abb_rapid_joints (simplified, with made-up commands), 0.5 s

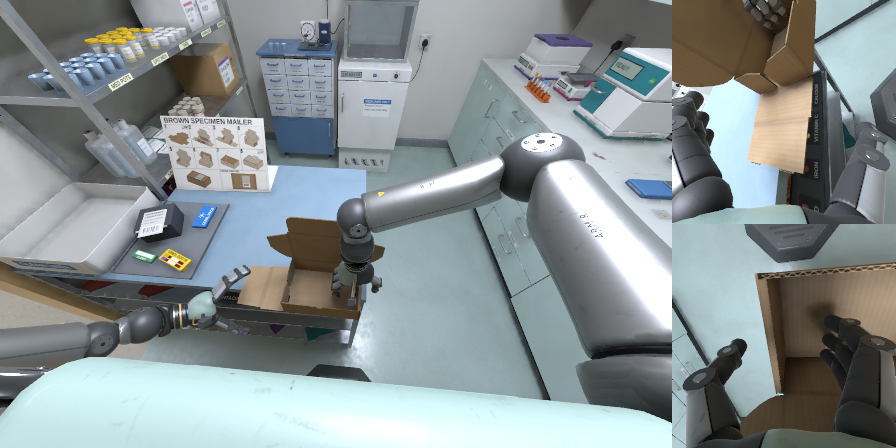R joints 91 10 -115 109 -70 -6 100, 396 -31 906, 0 -7 -100, 3 100 -7, 89, tips 0 -54 145, 23 52 147, 0 53 147, -23 52 147. L joints 5 88 -74 112 18 29 82, 337 282 894, 46 -78 -42, -72 -6 -69, 126, tips 0 92 135, 23 -90 136, 0 -90 137, -23 -90 136. Torso joints 824. Base. Head 5 52. Camera 129 8 1544, 62 5 -79, 8 -100 0
T_ROB_R: MoveAbsJ [91.5,9.7,-115.3,109.0,-69.5,-6.1,99.6], v10, fine, tool0;
T_ROB_R: g_MoveTo 89.4;
T_ROB_R: Set_thumb [0.0,-54.2,145.1];
T_ROB_R: Set_index [23.0,52.4,146.8];
T_ROB_R: Set_middle [0.0,52.9,146.8];
T_ROB_R: Set_ring [-23.0,52.3,146.9];
T_ROB_L: MoveAbsJ [5.4,87.7,-74.4,112.3,18.1,29.0,82.4], v10, fine, tool0;
T_ROB_L: g_MoveTo 126.1;
T_ROB_L: Set_thumb [0.0,92.0,134.5];
T_ROB_L: Set_index [23.0,-89.8,136.3];
T_ROB_L: Set_middle [0.0,-90.1,136.7];
T_ROB_L: Set_ring [-23.0,-89.8,136.1];
Set_torso [824.5];
Set_base [0.0,0.0,0.0];
Set_head [4.6,51.7];

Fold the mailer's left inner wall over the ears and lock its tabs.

T_ROB_R: MoveAbsJ [89.2,6.9,-116.4,105.2,-69.3,-6.9,99.0], v50, fine, tool0;
T_ROB_R: g_MoveTo 90.5;
T_ROB_R: Set_thumb [0.0,-54.9,145.0];
T_ROB_R: Set_index [23.0,52.8,146.8];
T_ROB_R: Set_middle [0.0,53.3,146.8];
T_ROB_R: Set_ring [-23.0,52.7,146.9];
T_ROB_L: MoveAbsJ [-10.3,77.4,-84.9,114.3,59.6,8.8,49.9], v150, fine, tool0;
T_ROB_L: Set_thumb [0.0,91.6,135.0];
T_ROB_L: Set_index [23.0,-89.8,136.5];
T_ROB_L: Set_middle [0.0,-90.4,136.5];
T_ROB_L: Set_ring [-23.0,-89.8,136.5];
Set_head [4.5,51.6];
